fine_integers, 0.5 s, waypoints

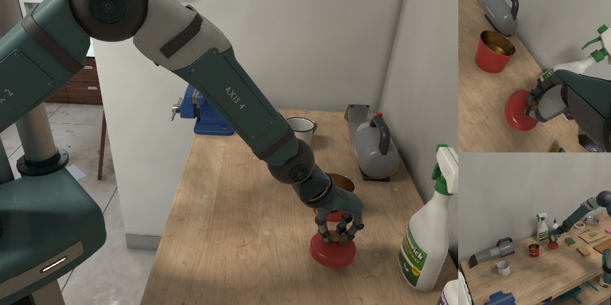R 323 573 876, 1 3 -100, 44 90 3, 12, tips 15 29 124, 23 55 126, 6 57 125. Camera 633 34 1434, -65 55 -53, 64 77 1
32297,57259,87583,7126,30559,418,1193,1478,2928,12423,2309,5523,12562,569,5719,12493

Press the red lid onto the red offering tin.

28806,61718,96242,5823,30453,2675,0,1705,4467,12017,2145,4659,12248,546,5058,12200
